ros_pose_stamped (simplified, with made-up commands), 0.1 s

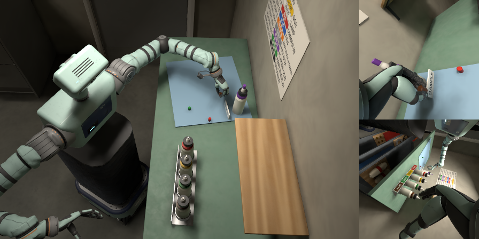R 405 -377 247, 84 9 -53, -10 99 0, 81, tips 13 -10 103, 18 89 104, 3 90 105. L 475 506 116, 0 1 -100, -99 14 1, 7, tips 12 -29 104, 20 -47 105, 5 -49 105. Base. Camera 792 -420 1306, -29 47 -83, 85 53 0
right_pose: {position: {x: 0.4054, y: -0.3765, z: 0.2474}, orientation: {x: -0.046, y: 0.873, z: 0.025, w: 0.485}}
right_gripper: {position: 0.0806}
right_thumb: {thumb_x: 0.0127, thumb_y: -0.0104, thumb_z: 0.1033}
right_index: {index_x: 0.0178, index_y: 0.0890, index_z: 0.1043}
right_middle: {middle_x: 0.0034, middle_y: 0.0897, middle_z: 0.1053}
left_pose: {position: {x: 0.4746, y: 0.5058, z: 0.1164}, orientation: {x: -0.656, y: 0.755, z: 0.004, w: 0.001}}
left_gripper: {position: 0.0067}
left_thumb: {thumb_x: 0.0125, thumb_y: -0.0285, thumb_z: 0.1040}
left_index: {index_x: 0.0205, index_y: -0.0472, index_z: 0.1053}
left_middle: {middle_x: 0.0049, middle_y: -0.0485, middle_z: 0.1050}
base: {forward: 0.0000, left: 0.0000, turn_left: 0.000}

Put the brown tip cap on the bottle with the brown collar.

right_pose: {position: {x: 0.4057, y: -0.3765, z: 0.2474}, orientation: {x: -0.046, y: 0.873, z: 0.025, w: 0.484}}
right_thumb: {thumb_x: 0.0126, thumb_y: -0.0103, thumb_z: 0.1033}
right_middle: {middle_x: 0.0034, middle_y: 0.0896, middle_z: 0.1053}
left_pose: {position: {x: 0.4828, y: 0.4606, z: 0.1428}, orientation: {x: -0.653, y: 0.758, z: 0.000, w: 0.000}}
left_gripper: {position: 0.0000}
left_thumb: {thumb_x: 0.0144, thumb_y: -0.0422, thumb_z: 0.0991}
left_index: {index_x: 0.0183, index_y: -0.0402, index_z: 0.1027}
left_middle: {middle_x: 0.0054, middle_y: -0.0426, middle_z: 0.1021}
